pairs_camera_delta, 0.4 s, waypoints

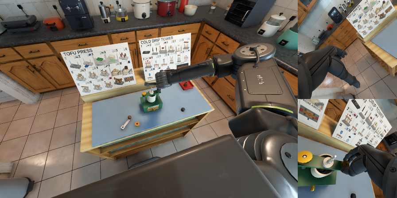R 64 -62 657, -1 59 81, 14 -80 58, 18, tips 13 25 105, 20 54 105, 5 56 105, -9 35 47, -19 35 42. L -547 125 253, 0 58 81, 29 78 -56, 81, tips 13 10 103, 18 -89 104, 3 -89 105, -11 -90 102, -24 -88 86. Base. Head -17 54. Camera 1466, 0 -58 -81

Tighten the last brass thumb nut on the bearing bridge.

R: position x=+1 y=+0 z=+1 rotation rx=-0.1 ry=+34.6 rz=+46.8 grip=-15 thumb thumb_x=+1 thumb_y=+14 thumb_z=-4 index index_x=-1 index_y=-7 index_z=-2 middle middle_x=+0 middle_y=-9 middle_z=-3 ring ring_x=+0 ring_y=+0 ring_z=+0 little little_x=+0 little_y=+0 little_z=+0 | L: position x=-1 y=+0 z=+1 | base forward=+0 left=+0 turn_left=+0.0
